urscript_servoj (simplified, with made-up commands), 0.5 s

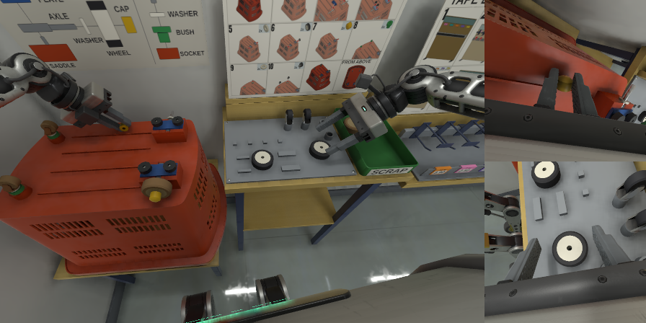R joints 68 73 -86 88 -48 62 -88, 432 -302 848, 8 70 -71, 99 -11 0, 74. L joints 76 40 -84 58 -74 64 -162, 599 239 841, 19 -43 -88, 8 -89 46, 21. Torso joints 371. Base. Head -11 53. Camera 112 -14 1236, 59 -11 -80, -19 -98 0
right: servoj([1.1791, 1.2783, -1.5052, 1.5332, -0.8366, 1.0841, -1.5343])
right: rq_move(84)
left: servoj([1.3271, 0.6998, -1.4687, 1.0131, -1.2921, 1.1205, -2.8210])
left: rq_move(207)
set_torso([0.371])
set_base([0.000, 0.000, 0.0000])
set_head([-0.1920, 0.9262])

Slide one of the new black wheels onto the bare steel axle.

right: servoj([1.1416, 1.2535, -1.5095, 1.4950, -0.8284, 1.0637, -1.5755])
left: servoj([1.3197, 0.6931, -1.4711, 1.0025, -1.2932, 1.1164, -2.8289])
left: rq_move(255)
set_base([0.000, 0.000, 0.0001])
